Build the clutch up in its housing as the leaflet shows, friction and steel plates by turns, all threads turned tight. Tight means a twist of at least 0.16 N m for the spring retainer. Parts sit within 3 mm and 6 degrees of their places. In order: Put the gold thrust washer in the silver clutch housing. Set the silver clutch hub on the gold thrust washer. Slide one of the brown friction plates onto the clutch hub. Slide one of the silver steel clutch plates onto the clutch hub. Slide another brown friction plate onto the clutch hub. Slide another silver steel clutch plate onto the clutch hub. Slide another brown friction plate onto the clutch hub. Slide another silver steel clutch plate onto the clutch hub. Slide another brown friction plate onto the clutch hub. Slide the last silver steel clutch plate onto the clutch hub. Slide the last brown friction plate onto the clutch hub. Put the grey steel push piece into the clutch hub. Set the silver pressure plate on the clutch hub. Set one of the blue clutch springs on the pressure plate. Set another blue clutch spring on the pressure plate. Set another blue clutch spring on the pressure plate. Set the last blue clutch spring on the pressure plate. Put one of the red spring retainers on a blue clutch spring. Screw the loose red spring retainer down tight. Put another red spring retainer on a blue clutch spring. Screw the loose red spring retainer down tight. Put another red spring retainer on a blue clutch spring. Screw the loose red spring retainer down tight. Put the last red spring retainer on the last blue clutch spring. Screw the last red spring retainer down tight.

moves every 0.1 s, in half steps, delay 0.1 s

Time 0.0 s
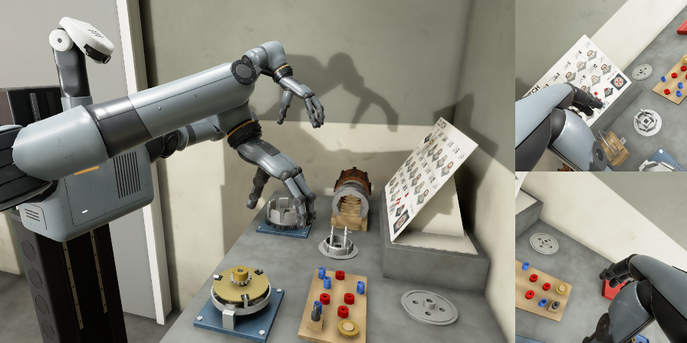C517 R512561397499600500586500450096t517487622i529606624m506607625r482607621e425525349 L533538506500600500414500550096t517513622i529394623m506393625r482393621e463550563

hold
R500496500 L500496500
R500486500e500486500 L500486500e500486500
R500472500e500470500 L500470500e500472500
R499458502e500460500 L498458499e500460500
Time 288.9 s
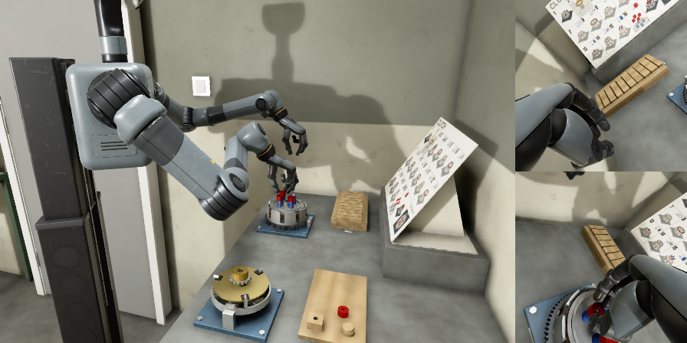C517 R521597523500600500593500538018t516531623i525565625m506565625r487541562e482566428 L537578572500600500404500530013t517468624i525438624m506439624r487460566e428548594

R501496498500378500500t501498500r500500503
R502498501502382501500i500501500r500500504
R503498500502392501500t501498501
R504498498502398501500r500500502
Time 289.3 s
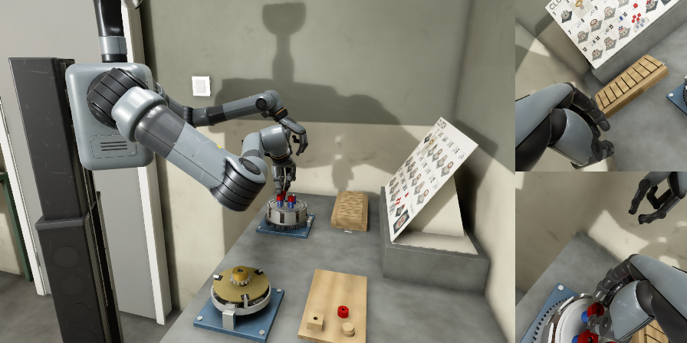C517 R521597523500600499530501595021t517529623i525566625m506566625r487541565e492554413 L537578572500600500404500530013t517468624i525438624m506439624r487460566e428548594

R504500498500400503500
R506502499500400503500t499500500m500499499
R503504502500394503500t500505500i500495500m500494500
R500506503499388502500
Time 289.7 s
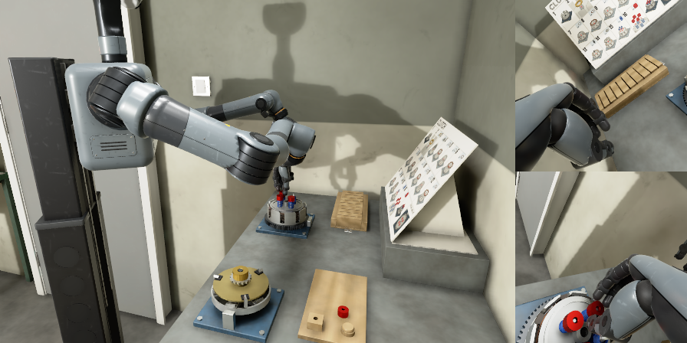C517 R522598522501600499457501590021t517528624i525566625m506566625r487541566e500542419 L537578572500600500404500530013t517468624i525438624m506439624r487460566e428548594

R499504502502444501500t500501500i500499500m500500499
R497504500500536503500t500504499i500499499m500500499
R498502496499596502500t501512496i500497498m500498498r500500497
R495500496500608500500t502516495i500494498m500494498e473542415
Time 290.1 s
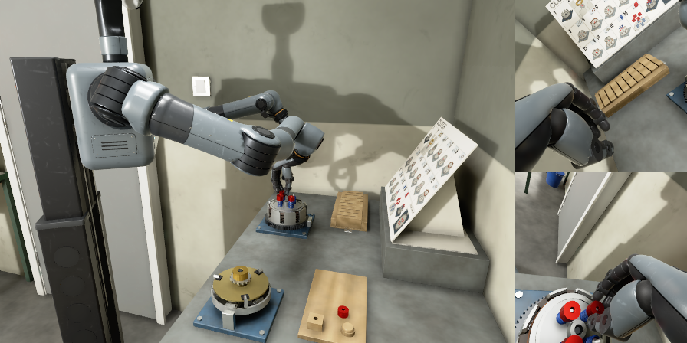C517 R522599523500600499446501584017t516530624i525564624m506563624r487541566e501541427 L537578573500600500404500530013t517468624i525438624m506439624r487460566e428548594

R494498501501606498500i499493498r500500497e461556436
R495498503503606500500i499491498m500493498r500500497
R495498503503606500500
R495498503501612498500r500500497
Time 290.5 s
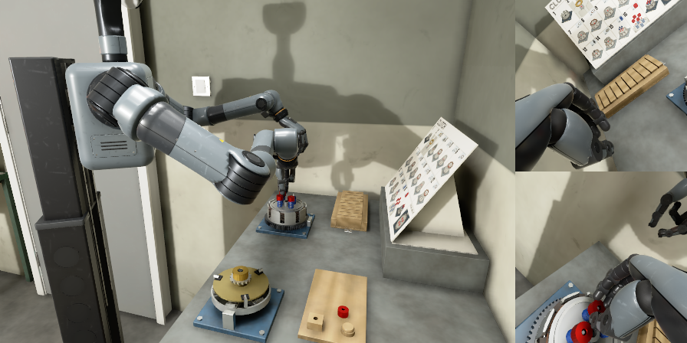C517 R522599522500600499521501598013t516533623i525564624m506562624r487541562e494550413 L537578572500600500405500530013t517468624i525438624m506439624r487460566e428547594

R495498503501618498500t503513496r500500497
R496498505501620498500
R499498504501622498500t502510497i499493498m500496498
R499498504500622497500t500503499i500498499m500499499r500500501
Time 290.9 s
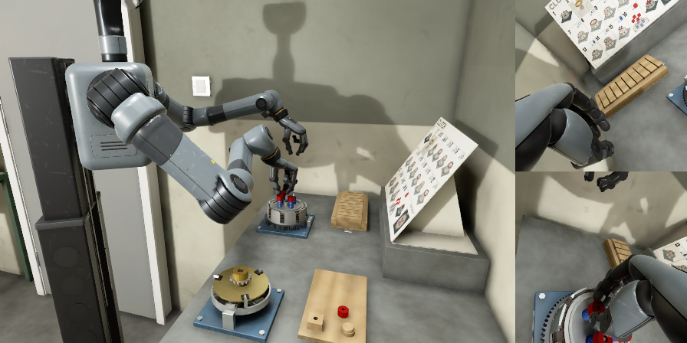C517 R522599523499600500588501547014t516533623i525564625m506562624r487541559e484564421 L537578572500600500405500530013t517468624i525438624m506439624r487460566e428547594

R499496504500606497500t500499500i500501500m500501500
R499492502498524499500t500499500i500502500m500501500e498500524
R498490499498432499500t501499500i500502500m500502500e530486437
R498490496500388500500t500499500e539474400
